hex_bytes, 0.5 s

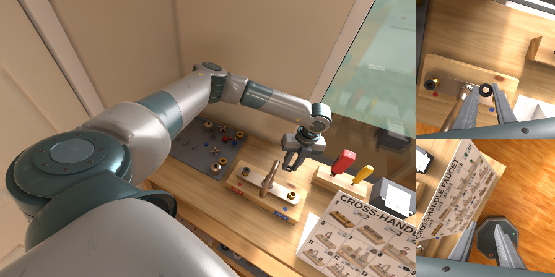R 486 409 -6, 0 100 0, -21 0 -98, 40. L 319 646 425, 0 100 0, 99 0 -14, 28. Base. Head 47 48. Camera 815, 0 75 67, 100 0 0

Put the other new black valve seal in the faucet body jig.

803804801800800800B0E569898A74800800800DAF800800800800800
